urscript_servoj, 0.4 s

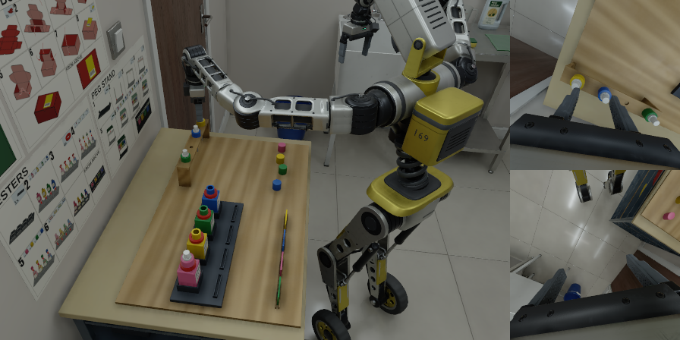R joints 132 32 -109 103 -55 88 -115, 389 -109 295, 0 0 -100, 0 100 0, 110. L joints 82 51 -64 54 74 -103 62, 533 458 163, -1 0 -100, -88 47 1, 55. Torso joints 440. Base. Camera -541 986 899, 62 -45 -64, -57 -82 2
servoj([2.3015, 0.5541, -1.9026, 1.8012, -0.9611, 1.5282, -2.0129]) # right
rq_move(0) # right
servoj([1.4296, 0.8840, -1.1163, 0.9432, 1.2937, -1.8010, 1.0888]) # left
rq_move(127) # left
set_torso([0.440])
set_base([0.000, 0.000, 0.0000])

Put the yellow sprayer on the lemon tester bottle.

servoj([1.4526, 0.7421, -1.1286, 0.7641, 1.2425, -1.7514, 1.0662]) # left
